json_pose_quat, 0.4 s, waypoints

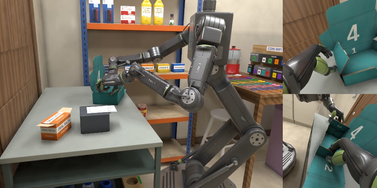R 518 -108 32, -22 26 -94, 5 96 26, 0, tips 15 39 123, 24 53 125, 6 52 126, -10 42 55, -22 42 50. L 521 131 79, 40 -34 -85, -92 -12 -38, 39, tips 21 -21 124, 24 -75 125, 6 -75 125, -10 -40 66, -21 -39 60. Base. Camera 215 1235 372, 10 -96 -26, -99 -11 2
{"right": {"position": [0.518, -0.108, 0.032], "rotation": [0.114, -0.012, -0.985, -0.133], "gripper": 0.000, "thumb": [0.015, 0.039, 0.123], "index": [0.024, 0.053, 0.125], "middle": [0.006, 0.052, 0.126], "ring": [-0.010, 0.042, 0.055], "little": [-0.022, 0.042, 0.050]}, "left": {"position": [0.521, 0.131, 0.079], "rotation": [0.016, -0.697, 0.664, -0.271], "gripper": 0.039, "thumb": [0.021, -0.021, 0.124], "index": [0.024, -0.075, 0.125], "middle": [0.006, -0.075, 0.125], "ring": [-0.010, -0.040, 0.066], "little": [-0.021, -0.039, 0.060]}, "base": [0.000, 0.000, 0.000]}

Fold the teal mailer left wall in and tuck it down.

{"right": {"position": [0.512, -0.110, 0.013], "rotation": [0.141, -0.016, -0.982, -0.122], "thumb": [0.016, 0.049, 0.120], "index": [0.023, 0.047, 0.123], "middle": [0.006, 0.046, 0.122], "ring": [-0.010, 0.042, 0.057], "little": [-0.021, 0.041, 0.052]}, "left": {"position": [0.524, 0.131, 0.071], "rotation": [0.020, -0.696, 0.664, -0.272], "gripper": 0.042, "thumb": [0.015, -0.018, 0.125], "little": [-0.022, -0.039, 0.059]}, "base": [0.000, 0.000, -0.001]}
